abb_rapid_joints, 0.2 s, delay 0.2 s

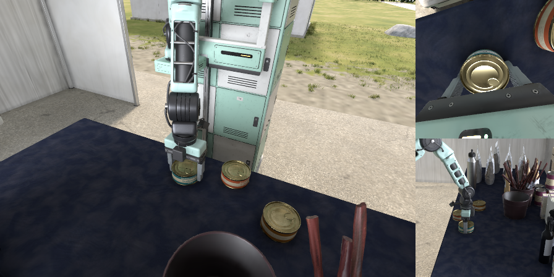R joints -34 52 -5 100 8 28 25, 663 143 17, 0 0 -100, 0 100 0, 86. Torso joints 640. Camera 1093 390 491, -76 -32 -57, -41 91 4
MoveAbsJ [-34.1,52.5,-4.6,100.2,7.6,27.7,24.6], vmax, fine, tool0;
g_MoveTo 85.6;
Set_torso [640.2];

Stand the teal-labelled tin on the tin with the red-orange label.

MoveAbsJ [-35.7,48.7,-5.3,100.8,7.4,30.8,25.9], vmax, fine, tool0;
g_MoveTo 75.4;
